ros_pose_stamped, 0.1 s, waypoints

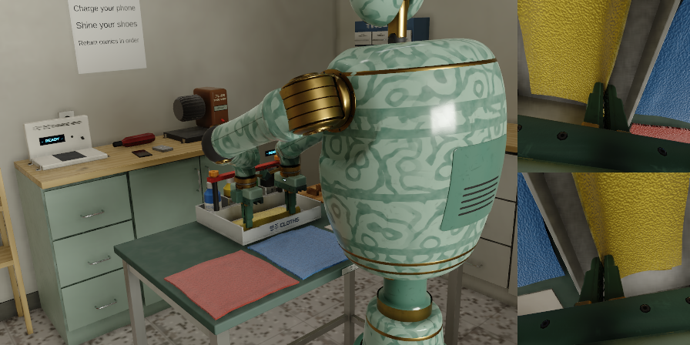R 530 -91 46, 0 0 -100, 100 0 0, 4. L 526 83 47, 0 1 -100, -100 0 0, 4. Base. Camera -654 860 610, 79 -55 -27, -58 -81 -5
right_pose: {position: {x: 0.5296, y: -0.0908, z: 0.0464}, orientation: {x: 0.706, y: 0.708, z: 0.002, w: 0.000}}
right_gripper: {position: 0.0041}
left_pose: {position: {x: 0.5263, y: 0.0834, z: 0.0473}, orientation: {x: -0.706, y: 0.708, z: 0.002, w: 0.004}}
left_gripper: {position: 0.0040}
base: {forward: 0.0000, left: 0.0000, turn_left: 0.000}

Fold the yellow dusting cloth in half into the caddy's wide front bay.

right_pose: {position: {x: 0.5290, y: -0.0908, z: 0.0467}, orientation: {x: 0.706, y: 0.708, z: 0.001, w: -0.001}}
right_gripper: {position: 0.0029}
left_pose: {position: {x: 0.5262, y: 0.0840, z: 0.0468}, orientation: {x: -0.707, y: 0.707, z: -0.003, w: 0.006}}
left_gripper: {position: 0.0028}
base: {forward: 0.0001, left: -0.0003, turn_left: 0.000}
